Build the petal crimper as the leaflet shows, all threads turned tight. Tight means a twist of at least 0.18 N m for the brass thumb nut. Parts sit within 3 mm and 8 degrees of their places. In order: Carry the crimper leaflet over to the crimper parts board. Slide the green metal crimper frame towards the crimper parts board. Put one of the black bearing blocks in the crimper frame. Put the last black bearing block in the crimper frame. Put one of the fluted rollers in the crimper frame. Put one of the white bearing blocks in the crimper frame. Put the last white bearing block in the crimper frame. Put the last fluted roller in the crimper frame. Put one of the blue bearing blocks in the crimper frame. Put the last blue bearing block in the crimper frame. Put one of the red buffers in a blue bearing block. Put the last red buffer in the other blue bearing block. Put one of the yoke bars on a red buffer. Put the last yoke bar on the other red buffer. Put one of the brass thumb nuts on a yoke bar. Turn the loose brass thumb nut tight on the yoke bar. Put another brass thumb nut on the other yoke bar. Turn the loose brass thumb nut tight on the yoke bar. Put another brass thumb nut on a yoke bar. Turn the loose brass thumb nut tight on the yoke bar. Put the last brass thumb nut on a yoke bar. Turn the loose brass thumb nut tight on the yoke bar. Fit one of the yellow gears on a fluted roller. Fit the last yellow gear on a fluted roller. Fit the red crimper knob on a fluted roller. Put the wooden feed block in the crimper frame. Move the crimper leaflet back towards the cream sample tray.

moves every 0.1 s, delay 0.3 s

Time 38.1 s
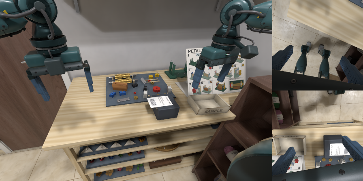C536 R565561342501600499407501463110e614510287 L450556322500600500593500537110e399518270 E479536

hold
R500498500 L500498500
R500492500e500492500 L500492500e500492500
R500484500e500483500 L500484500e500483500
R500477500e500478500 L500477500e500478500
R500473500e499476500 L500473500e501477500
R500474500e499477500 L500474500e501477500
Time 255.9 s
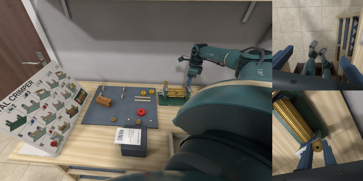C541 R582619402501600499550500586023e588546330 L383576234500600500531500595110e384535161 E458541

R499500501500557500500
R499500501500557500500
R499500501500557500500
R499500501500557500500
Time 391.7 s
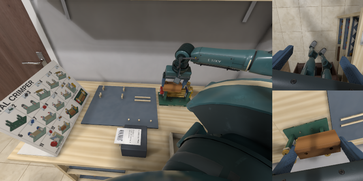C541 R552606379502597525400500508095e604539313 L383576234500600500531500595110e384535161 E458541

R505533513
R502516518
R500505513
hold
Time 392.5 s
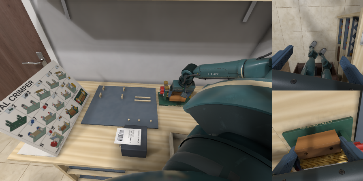C541 R563631385502597525400501505095e601540318 L383577234500600500531500595110e384535160 E458541

R499512503
R500510501
R500509500
R500508500
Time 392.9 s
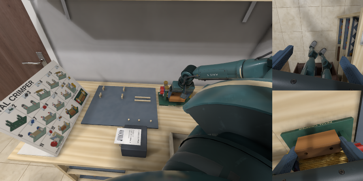C541 R563633385501596527400500505095e600541319 L383577234500600500531500595110e384535161 E458541

R500505500
hold
hold
R500500499500500500510
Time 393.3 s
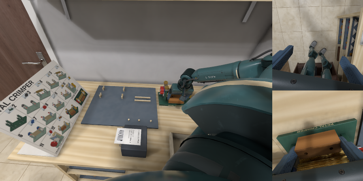C541 R563637386501596527400500504095e598541321 L383577234500600500531500595110e384535161 E458541

R500500500500500500509
R500500500
hold
hold
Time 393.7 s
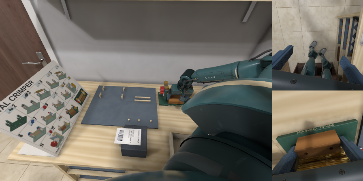C541 R563638385501596527400500504103e598541321 L383577234500600500531500595110e384535161 E458541

hold
R500486499
R500471497
R499456496
R497448495499502500460e514498481
R488452495498507502460e508501489
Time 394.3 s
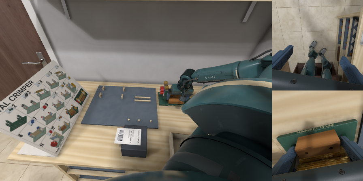C541 R563636385501596527400500504104e599541320 L383577234500600500531500595110e384535160 E458541

R477463495497514505460e500501499
R465474495496522508465e492501511
R457482495495527510500e488501518
R453485495495530511500e484501521
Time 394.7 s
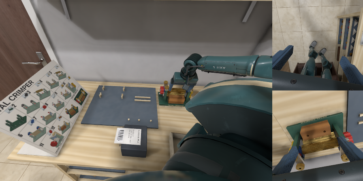C541 R561615384501597526400499509091e604540313 L383576234500600500531500595110e384535161 E458541

R452485495495531511500
R451486494494531511500
R451485495495530512500
R451485496496530512500
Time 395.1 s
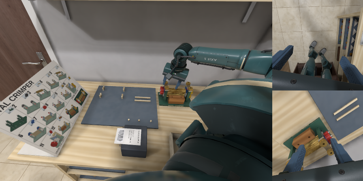C541 R544606381497598520412487545056e599540319 L383577234500600500531500595110e384535161 E458541

R452485496498531511500
R452485497501531511500
R452485499505531511500
R453485499506531511500e475495516
